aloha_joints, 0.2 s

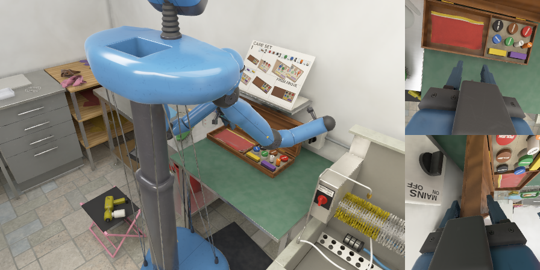R joints 27 36 63 51 -92 82, 668 -320 1076, 40 67 -62, -92 34 -22, 65. L joints -38 3 124 -13 -105 25, 436 -3 1084, 43 -6 -90, -13 -99 0, 44. Torso joints 817. Base. Camera -717 -802 1949, 63 55 -56, 66 -76 0
[-0.670, 0.056, 2.171, -0.233, -1.829, 0.430, 0.47, 0.471, 0.620, 1.094, 0.896, -1.612, 1.438, 0.69, 0.817, 0.000, 0.000, 0.000]

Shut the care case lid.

[-0.670, 0.056, 2.172, -0.234, -1.829, 0.430, 0.47, 0.481, 0.574, 1.163, 0.917, -1.610, 1.418, 0.69, 0.817, 0.000, 0.000, 0.001]
